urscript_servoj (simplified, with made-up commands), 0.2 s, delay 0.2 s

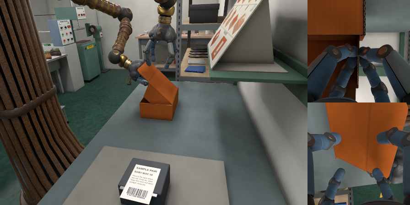R joints 15 91 -102 87 100 -80 -58, 655 64 264, -14 2 -99, -62 78 10, 99, tips 0 -59 179, 60 0 179, 0 60 179, -60 0 179. L joints 53 74 -141 125 -24 -74 67, 623 175 125, 88 -11 -47, -24 74 -62, 2, tips 0 11 178, 12 0 178, 1 -11 178, -11 0 178. Torso joints 472. Base. Camera 757 -877 500, -13 89 -44, 99 13 -4
right: servoj([0.2534, 1.5931, -1.7801, 1.5156, 1.7413, -1.3908, -1.0207])
right: rq_move(125)
right: set_thumb([0.000, -0.059, 0.179])
right: set_index([0.060, 0.000, 0.179])
right: set_middle([0.000, 0.060, 0.179])
right: set_ring([-0.060, 0.000, 0.179])
left: servoj([0.9235, 1.2835, -2.4605, 2.1809, -0.4213, -1.2885, 1.1670])
left: rq_move(252)
left: set_thumb([0.000, 0.011, 0.178])
left: set_index([0.012, 0.000, 0.178])
left: set_middle([0.001, -0.011, 0.178])
left: set_ring([-0.011, 0.000, 0.178])
set_torso([0.472])
set_base([0.000, 0.000, 0.0000])

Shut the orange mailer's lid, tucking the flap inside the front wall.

right: servoj([0.2627, 1.5732, -1.7942, 1.5636, 1.7120, -1.3702, -0.9832])
right: set_thumb([0.000, -0.060, 0.179])
left: servoj([0.9254, 1.2862, -2.4575, 2.1858, -0.4210, -1.2906, 1.1647])
left: rq_move(255)
left: set_thumb([0.002, -0.005, 0.168])
left: set_index([-0.011, 0.006, 0.163])
left: set_middle([-0.002, 0.012, 0.161])
left: set_ring([0.012, -0.002, 0.161])
set_base([0.000, 0.000, -0.0003])
